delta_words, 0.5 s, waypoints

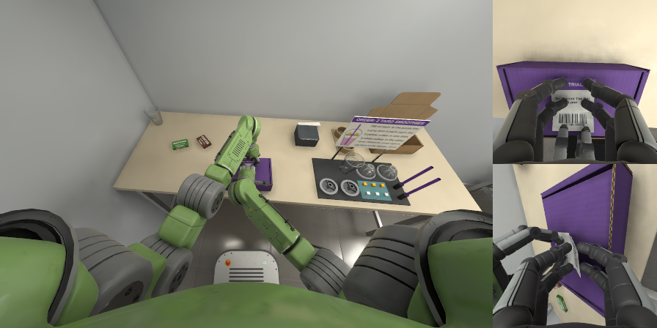R 8 679 384, 8 73 68, -8 69 -72, 6, tips 19 -12 146, 18 11 146, -18 14 147, -18 -10 145. L 10 688 456, 0 100 5, 100 0 -2, 23, tips 19 19 146, 18 -19 146, -18 -19 146, -18 18 146. Base. Head 0 57. Camera 782, 0 84 54, 100 0 0

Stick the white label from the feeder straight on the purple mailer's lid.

R up 4 near 14 tipnear 1 open 5t500498501i500503501m500499499r500497501 L down 14 near 2 tipaway 1 open 1t500501500i500500500m500499502r500504502 B500500500 E503499
